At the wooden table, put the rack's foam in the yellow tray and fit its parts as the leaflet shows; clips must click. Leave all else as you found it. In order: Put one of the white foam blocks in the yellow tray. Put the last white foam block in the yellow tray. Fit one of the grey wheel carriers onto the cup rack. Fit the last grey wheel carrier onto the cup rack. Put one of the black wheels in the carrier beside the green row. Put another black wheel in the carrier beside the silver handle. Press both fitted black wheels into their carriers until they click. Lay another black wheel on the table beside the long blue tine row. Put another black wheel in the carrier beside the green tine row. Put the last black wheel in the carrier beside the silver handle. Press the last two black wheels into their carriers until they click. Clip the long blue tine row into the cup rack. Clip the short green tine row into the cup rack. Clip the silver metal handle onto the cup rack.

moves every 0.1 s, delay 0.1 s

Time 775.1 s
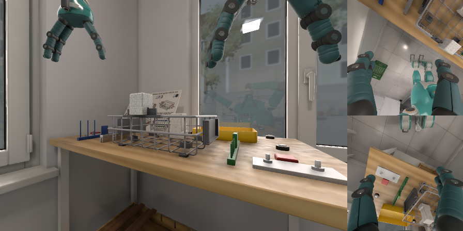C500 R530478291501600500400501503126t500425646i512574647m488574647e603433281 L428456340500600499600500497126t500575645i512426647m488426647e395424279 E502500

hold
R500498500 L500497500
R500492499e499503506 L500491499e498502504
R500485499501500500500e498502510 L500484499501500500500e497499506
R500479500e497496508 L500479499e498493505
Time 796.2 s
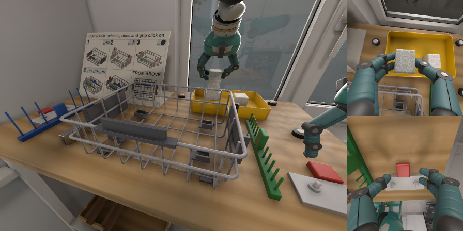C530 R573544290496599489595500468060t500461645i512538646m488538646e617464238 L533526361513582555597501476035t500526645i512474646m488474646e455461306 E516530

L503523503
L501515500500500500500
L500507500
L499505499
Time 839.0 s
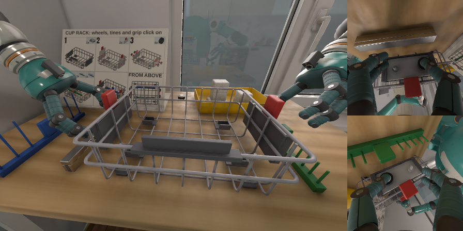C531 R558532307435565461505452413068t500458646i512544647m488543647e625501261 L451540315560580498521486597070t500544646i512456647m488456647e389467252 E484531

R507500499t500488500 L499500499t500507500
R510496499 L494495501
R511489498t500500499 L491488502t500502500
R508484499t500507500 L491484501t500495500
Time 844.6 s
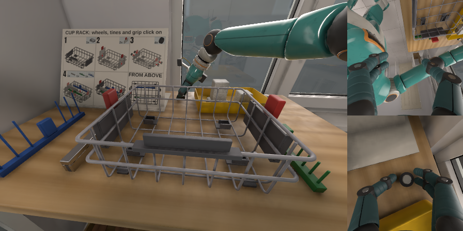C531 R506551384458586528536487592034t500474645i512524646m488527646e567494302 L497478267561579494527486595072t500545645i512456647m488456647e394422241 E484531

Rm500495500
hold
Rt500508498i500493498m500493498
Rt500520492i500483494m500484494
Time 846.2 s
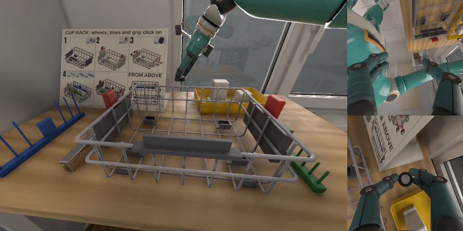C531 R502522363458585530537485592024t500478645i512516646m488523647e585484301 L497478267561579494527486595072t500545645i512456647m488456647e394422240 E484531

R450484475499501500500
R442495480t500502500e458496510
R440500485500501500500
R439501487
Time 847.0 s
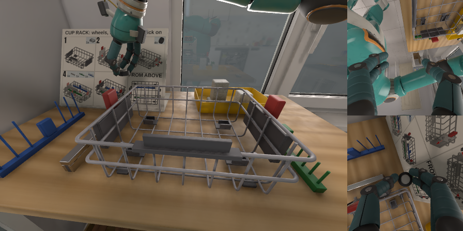C531 R457517348459586530539486591024t500478646i512516646m488523647e549482305 L497478267561579494527486595072t500545645i512456647m488456647e394422240 E484531

R453531489i500501501e457506486
R469546494t500503499m500496499
R482554497t500505499i500498500m500495499
R491554498t500508498i500496498m500493498
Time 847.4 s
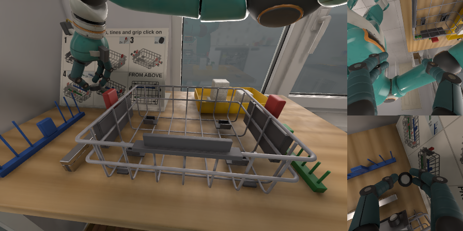C531 R437530344460586531540486591025t500477645i512517646m488522647e530484299 L497478267561579494527486595072t500545645i512456647m488456647e394422240 E484531

R495546499
R498532499t500504499i500499500m500494499
R500520498500501500500t500502500i500502501m500495499
R500509498
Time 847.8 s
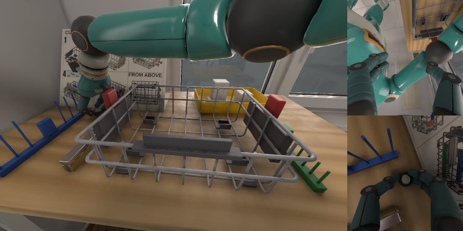C531 R434549344460586531540486590022t500479645i512514645m488523647e525493294 L497478267561579494527486595072t500545645i512456647m488456647e394422240 E484531

Rt500501500m500495499
Rm500496499
Rt500500499i500501500
Rt500499500m500497499 Lt500496500i500504500m500504500
Rt500500501m500499500 Lt500488500i500512500m500512500
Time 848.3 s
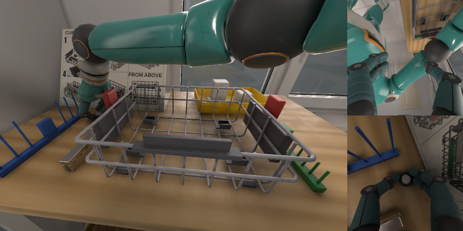C531 R433551343459586531541486590023t500479645i512516646m488524647e525494293 L497478267561579494527486595072t500545645i512456647m488456647e394422240 E484531

R500500500t500499501m500501500
Rt500498500i500502500m500502500 Lt500496500i500503500m500503500
Rt500496500i500503500m500503500 Lt500484497i500512498m500513498
Rt500494500i500505500m500504500 Lt500496499i500504499m500504499
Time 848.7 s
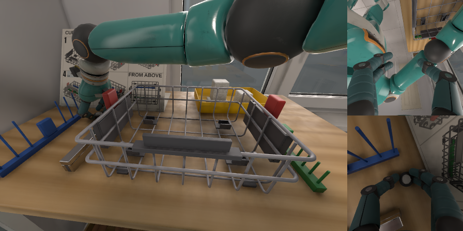C531 R433551343460586531541486590025t500479645i512517646m488525647e525494293 L497478267561579494527486595052t500535645i512466647m488466647e394422240 E484531

Rt500488501i500512501m500508500 Lt500483496i500515497m500514497
Rt500486501i500512501m500505500 Lt500504502i500498501m500498501
R500499500t500487500m500502499 Lt500505502
R500492500t500489500
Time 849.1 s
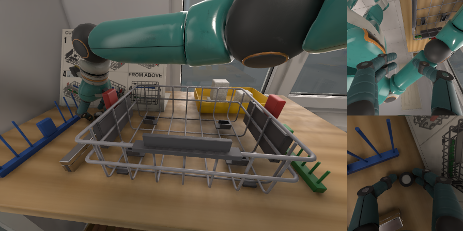C531 R433551343460586531541486590040t500472645i512526647m488531647e525494293 L497478267561579494527486595031t500523643i512476645m488475645e394422240 E484531

R501480501e506489507
R506462502501501501500t500501501e513483513
R513450503501503501500t500505500e520480515 L499500501m500499500
R519445505502504501500t500506500e524479516 L495500507503501502500
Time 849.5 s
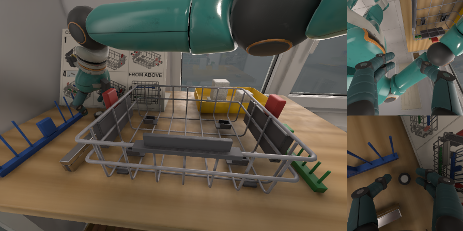C531 R435542343459586532542486590051t500462645i512530647m488531646e528490296 L497478267561579494527486595045t500532646i512470647m488470647e394422240 E484531

R525446506502505501500e527480516 L488500515506503504500
R536454508502505502500e536485515 L478500527511505506500
R546464511503505502500e545490513 L470499537516506508500
R555480513503505502500e552498509 L465499544518507511500
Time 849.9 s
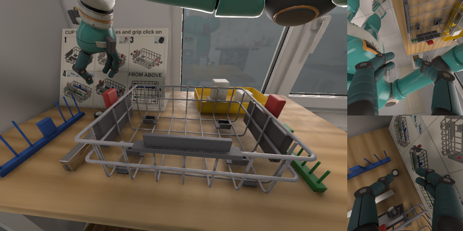C531 R449517347460583539549484586046t500467645i512530647m488531646e546481305 L490478276555583501534476591045t500532646i512469647m488469647e392422239 E484531

R559493514502504502500e555504504 L463500546518508512500
R562498516502504502500e557505500 L463499547517508513500
R562500515502504501500e556504496 L463499547517508514500
R561501514502505501500e554503492 L463500546517509515500
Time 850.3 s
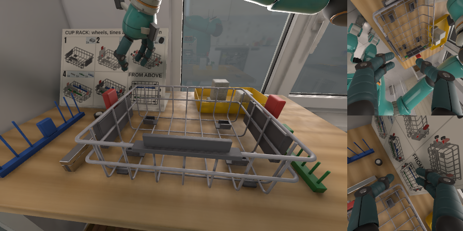C531 R472513352460580544555482582046t500467645i512530647m488531646e565483305 L475478294543589516548463580045t500532646i512469647m488469647e391423238 E484531

R561500515502505502500e553500488 L463500546517509516500
R561500515502504502500e551499484 L464505546516509517500
R561501515502504502500e549497481 L465513544516509518500
R561501515503504502500 L469527539516509519500
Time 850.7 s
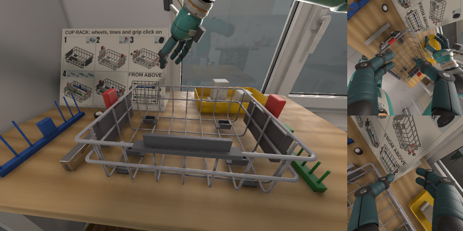C531 R499513359461578550561481577046t500467645i512530647m488531646e588483300 L458479314525591533567459562045t500532646i512469647m488469647e393424241 E484531

R561501515503504502500 L474540533514509521500
R562501515502505501500 L481550526512508522500
R562500515502505501500 L486556520510508521500e512514520
R562500515503504502500 L489559517509508520500e513517522
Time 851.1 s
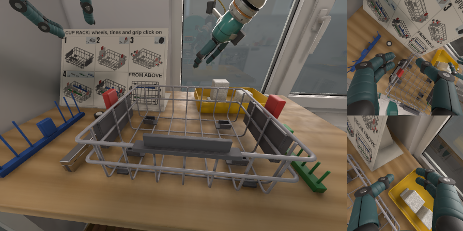C531 R526514365463575555566480572046t500467645i512530647m488531646e608481290 L446494329503587550585472544045t500532646i512469647m488469647e395429246 E484531

R561500514503504502500 L489559516509507520500
R561502514502504502500e526485476 L489560515509507520500
R561498515503504502500 L488557516510507520500
R561500515503505502500 L488556515509506520500
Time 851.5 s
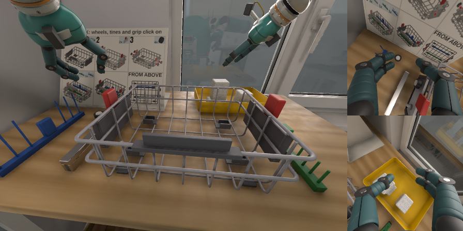C531 R553514372464571560571479567046t500467645i512530647m488531646e621475279 L440519337484577561595495531045t500532646i512469647m488469647e401439257 E484531

R561503515502505502500 L490552513508506518500
R561507515502505502500 L493539510506505513500e514531513
R558514513503505502500 L495525506504503508500
R550528511503505502500 L498512503502501504500
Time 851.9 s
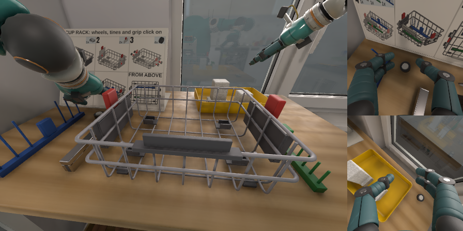C531 R580515378466568565576479561046t500467645i512530647m488531646e628472271 L435541343472564571596517522045t500532646i512469647m488469647e407455265 E484531

R541543509503505502500
R530551507503504502500
R521551505503504502500
R513541503502503501500
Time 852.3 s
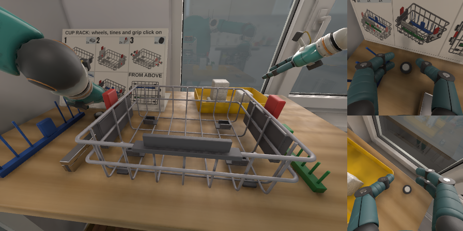C531 R598531382468564570581480555046t500467645i512530647m488531646e628482268 L435544344470562573595520522045t500532646i512469647m488469647e409458266 E484531

R508526502
R504513501501501500500
hold
hold
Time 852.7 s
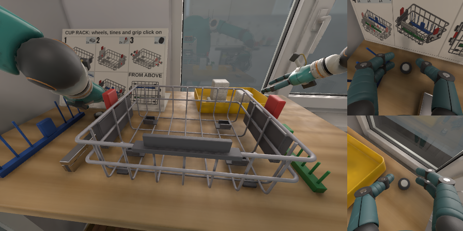C531 R602544383469561573583480552046t500467645i512530647m488531646e625491268 L435544344470562573595520522045t500532646i512469647m488469647e409458266 E484531

hold
hold
hold
R501505500 L499506501
R501511501 L498513501500501501500
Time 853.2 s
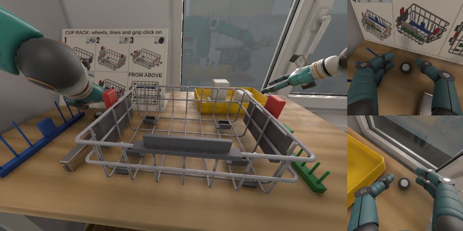C531 R602544383470561573583480552046t500467645i512530647m488531646e625491268 L435544344470562573595520522045t500532646i512469647m488469647e409458266 E484531

R500515501 L498517501
R500514501e496506503 L499516501
R501512500 L500513500
R500509500 L500509500
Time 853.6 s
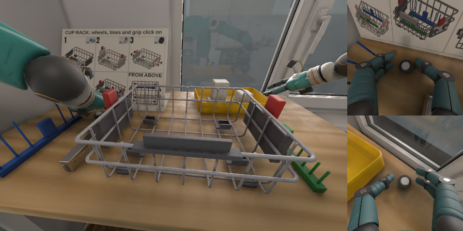C531 R603549384470561573583480552046t500467645i512530647m488531646e624494269 L434550344470562573595521521045t500532646i512469647m488469647e409463266 E484531

L500504500
R500503500499500500500 L499504500500500500500t500501500
hold
Lt500502500
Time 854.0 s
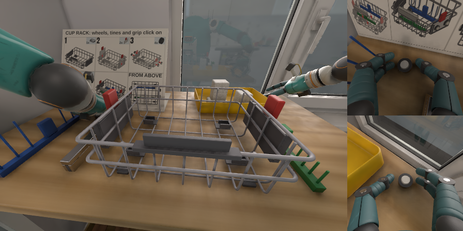C531 R602551384469561573583480552045t500468645i512530647m488531646e623496270 L434552345471561574596520521044t500531645i512469647m488469647e410465266 E484531

Rt500503501i500495500m500496500 Lt500497501i500505500m500504500
R501502500t500510501m500490501 Lt500496501i500506500m500505500
R501501500i500495499m500495500 L499502500m500505500
Rt500505500i500495500m500495500 Lt500495500i500506500m500505500
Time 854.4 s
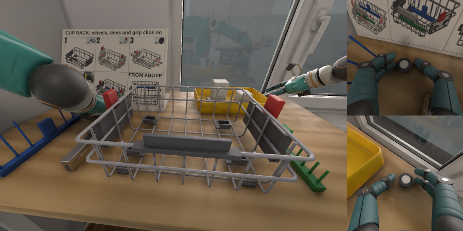C531 R602551384469562572583481552036t500473646i512527647m488526647e623496270 L434552345471561574596520521039t500529646i512474647m488473647e409465266 E484531

Rt500501500i500498500 Lt500494500i500505500m500505500
Rt500507497i500494499m500493498 Lt500498500i500501500m500501500
Rt500517494i500489497m500486496 Lt500489497i500508498m500508498
Rt500520492i500486495m500484495 Lt500480492i500516495m500515495
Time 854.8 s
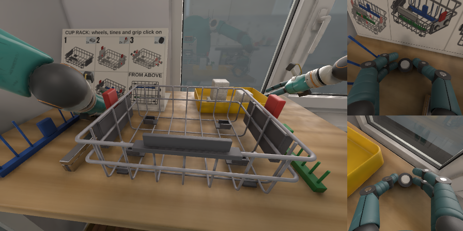C531 R603551384469562572583480552027t500478645i512522646m488523646e623495269 L434552345471561574596520521031t500525646i512478647m488477647e409465266 E484531

Rt500511496i500494498m500488497 Lt500476490i500519493m500519494
Rt500503499i500502501m500491498 Lt500486495i500509497m500515496
Rt500500501i500507502m500492498 Lt500494499i500499501m500511497
Rt500499501i500507502m500493498 Lt500502501i500490504m500507498
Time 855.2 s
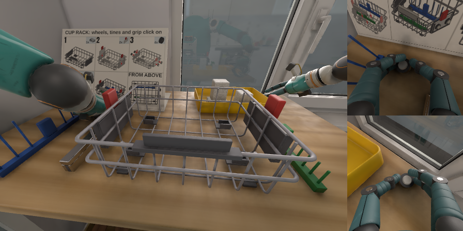C531 R603551384469562572583480552021t500481644i512515644m488525647e623495269 L434552344471561573596521521016t500517643i512494642m488475647e410465266 E484531

R500498500m500493498 L500500500t500503502i500489504m500506499
R500491501500499499500i500503501 L500496500
R499481500501497497500m500495499 L500491499500499499500i500496501
R497469496503487490500m500495499 L501484498499498496500t500497499i500499500m500505499
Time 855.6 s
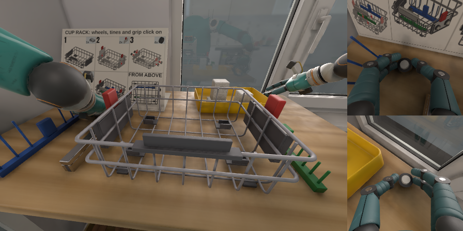C531 R603548384469562572582479553026t500478645i512520645m488523646e623494269 L434551344470561573596521521025t500522646i512483646m488478647e409464266 E484531

R496463491504476483500t500503499 L502480496497498492500t500497499m500504499e491479494
R494464486505470479500m500494499 L502479493494497486500t500498499
R491472481507467479500 L502481491493495482500m500503499
R488481476509466480500 L503483491492494481500
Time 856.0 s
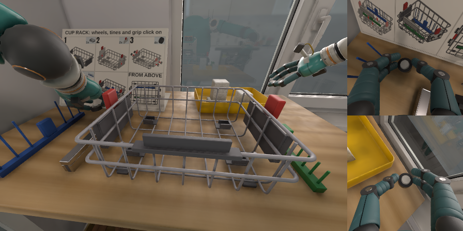C531 R600534379461566564550457575026t500478645i512521646m488523647e627486268 L435542342478570568597507525025t500522646i512483646m488478647e405456264 E484531

R486487472510465481500t500504499i500499500 L504485490492494481500i500499501
R484492468511465482500t500505499 L504485490492494481500
R483496466512465484500m500493498 L504488489491494481500t500499500
R483499465512464485500t500506498i500498500e508496487 L504490488490494482500
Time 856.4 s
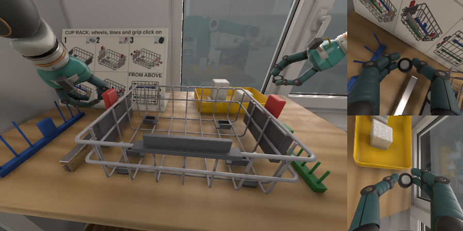C531 R593528366450569552494438578026t500478645i512520646m488523647e631483263 L437536337493582558592483535026t500522646i512482646m488478647e398450258 E484531

R482500465512464485500 L505491487490493482500e490491489
R482500465513464485500t500505499i500499500 L505493487489492482500
R482500464513464487500t500502500i500501501m500495499 L505494486489492483500m500502500
R481501463514464489500 L505499484487493484500
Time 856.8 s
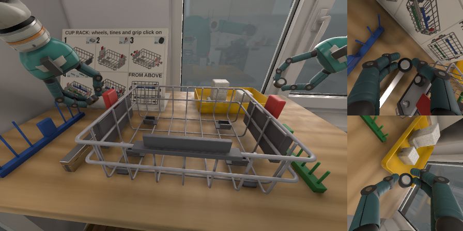C531 R586528350442573536444432547025t500479645i512519646m488523647e635481257 L439533331511589545580466548026t500523646i512482647m488478647e393447253 E484531

R481500463515464490500i500502500 L506499484487493485500
R481501463516463492500t500502499m500496499 L506500484487492485500
R482501463516463495500i500502500e503506489 L506501484486492485500
R482501464516463497500e502507491 L506503484485492485500
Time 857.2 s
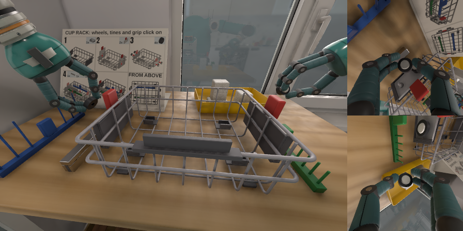C531 R576529331436575518423437486027t500478646i512521646m488523647e637483250 L443533323530592527563460566026t500523646i512482647m488478647e388451249 E484531

R482500464517463498500 L505503485485492486500
R481501464517463499500t500504499i500499500m500495499 L505506484485492487500
R481500465517463500500 L506506485484492487500
R482502466517464500500 L506509486483493488500
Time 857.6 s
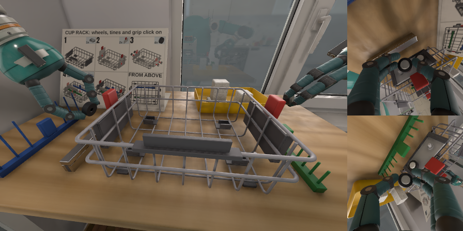C531 R569528317433574502441448439027t500478646i512521646m488523647e637486247 L445534316544589513548464580026t500523646i512482647m488478647e386455248 E484531

R483505466517464501500e498509498 L505511488483493489500
R483509468516464502500 L504511488484494491500
R485513471516465503500 L504509490486495492500
R489515480513472504500t500503499 L503508493489496494500
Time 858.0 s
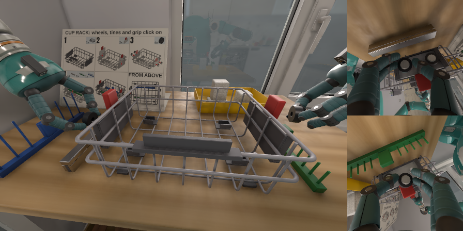C531 R561531302435574485485467407026t500478646i512521646m488523647e636491246 L448538311557582497535479591026t500523646i512482647m488478647e386463249 E484531

R493515487508480504500t500502500i500501500m500496499 L502506495493497496500
R497509494504490503500 L501502497497499498500
hold
L500500500
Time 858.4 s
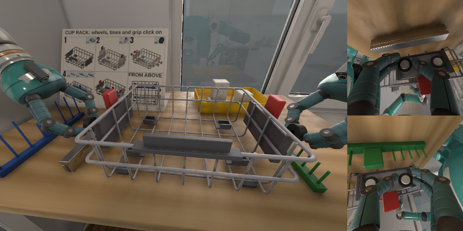C531 R559536297436573477510478403027t500478646i512521646m488523647e634497246 L448540309561579492531486594026t500523646i512482647m488478647e387466249 E484531

Rt500502499i500501500m500497499
hold
hold
Rm500496499
Rt500504499i500498500m500495499
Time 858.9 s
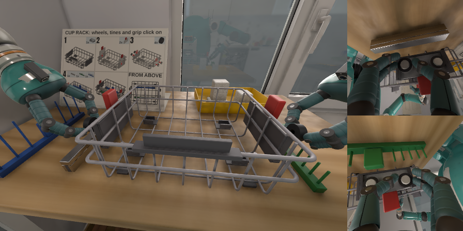C531 R559536297436573477510478403027t500478646i512522646m488523647e634497246 L448540309561579492531486594026t500523646i512482647m488478647e387466249 E484531

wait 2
R498506501 L504501501500498500500
R496511501500500501500 L507501502500497499500
R496509501 L507501502
R496504500t500503499i500501500 L506501501
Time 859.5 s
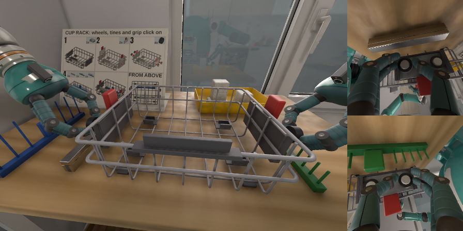C531 R558538297435573477510478403026t500478646i512520646m488523647e633499246 L450540309562578493529486595026t500523646i512482647m488478647e387467249 E484531

R495500501t500502499m500496499 L506500500
R494500501 L506500499
R493500501i500501500 L506500499
R493500501t500504499i500499500m500495499 L505500500
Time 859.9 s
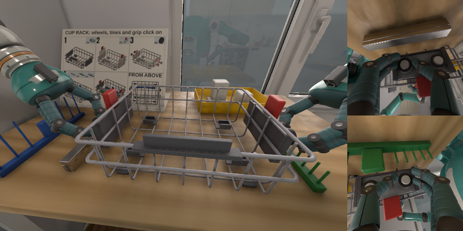C531 R556539298435572477510478403027t500478646i512521646m488523647e633500247 L453540309562578493528486595026t500523646i512482647m488478647e388467250 E484531

R495500500 L503500500
R498500500
hold
hold
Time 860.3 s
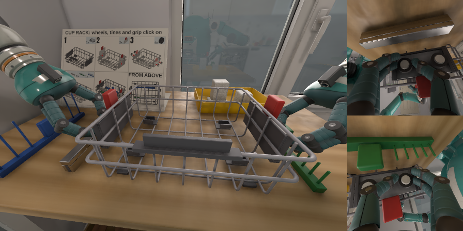C531 R554539298435572477510478403026t500478645i512520646m488523647e632501248 L454540309562578493528486595026t500523646i512482647m488477647e388467250 E484531

hold
Rt500502500m500497500 L500500500t500499500m500501500
R501500500t500499500m500499500 L499500500t500501500m500501500
Rt500498500i500502500m500501500 Lt500502500i500498500m500498500
Rt500497500i500503500m500503500 Lt500503500i500497500m500497500
Rt500496500i500505500m500504500 Lt500504500i500495500m500495500
R501500500t500492500i500509500m500508500 L499500500t500507500i500490500m500492500
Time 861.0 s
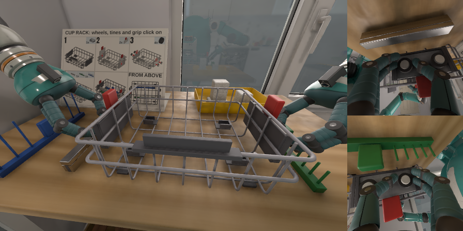C531 R554539298435572477510478403029t500476646i512521646m488524647e632501248 L454540309562578493528486595029t500524646i512481647m488476647e388467250 E484531

R504500499t500485499i500516500m500515499 L496500500t500514499i500483500m500486499
R508500499t500482499i500519500m500517499 L492500501t500518499i500479500m500483499
R510500499t500486500 L490500501
R510500498 L490500500t500508500
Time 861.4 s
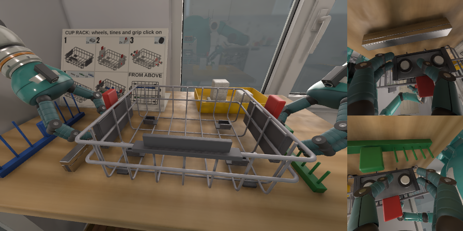C531 R556539298435572477510478403056t500463645i512535646m488537647e633500247 L452540309562578493528486595055t500537646i512466647m488464647e387467250 E484531

R509499495 L491500497
R506497492 L493500493m500499500
R502495488 L496499488e493493493
R499494486 L497499485
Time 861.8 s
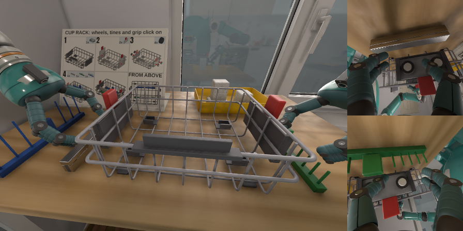C531 R559539295435572477510478403071t500455646i512543646m488544646e634499244 L448540308562578493528486595071t500545646i512457647m488456646e385467248 E484531

R498494484e506493489 L499499483
R497494485e506493489 L499500483
R497494487 L499500485
R498495489 L500500488
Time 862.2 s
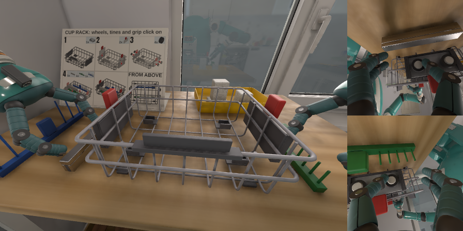C531 R559536289435572477510478403071t500455646i512543646m488544646e637496239 L447540301562578494528485595072t500545646i512456647m488456646e382464243 E484531

L500500494
hold
R500500500
L500500500
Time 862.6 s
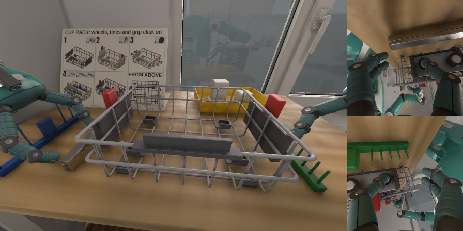C531 R558535286435572477510478403071t500455646i512543646m488544646e637495237 L447540298562578493528486595072t500545646i512456647m488456646e380463241 E484531

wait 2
R497500500 L503501500
R494500501 L506501499
R492500501 L508501499
R490500501 L510500498
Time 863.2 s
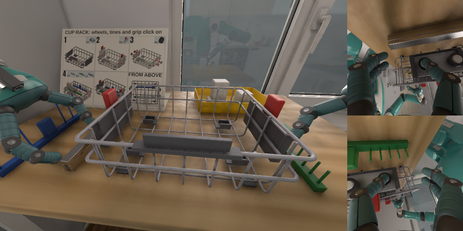C531 R557535286435573477510478403070t500456646i512543646m488544646e637496238 L448540298562578494528486595071t500545645i512456647m488456646e380463242 E484531

R488500500 L513500497
R486500500t500496500 L516500497t500502500
R484500500t500494501 L519500496t500503501
R483499499t500492501 L521500495t500504501
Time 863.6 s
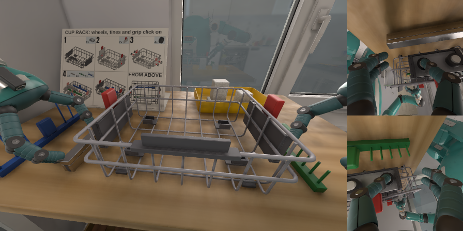C531 R556535287436574479507478403066t500460644i512543646m488544646e637495239 L449540298561579496525486596069t500542645i512456647m488456646e380462241 E484531

R483499498501496504500t500490502 L521500494t500506502
R500500500500500500500t500488502 L500500500500501500500t500504502i500502500m500502500
Rt500487502 Lt500505502
Rt500492501 Lt500502501
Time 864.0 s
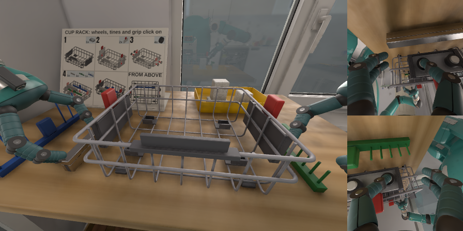C531 R556535287437575481503477403069t500457645i512543646m488544646e637494238 L449540298561579499521486597070t500543645i512456647m488456647e379462240 E484531

Rt500501500 Lt500498500
Rt500503500
R501500500500498501500t500504499 L500501500t500498499
R506500498501497502500 L497501498499504499500
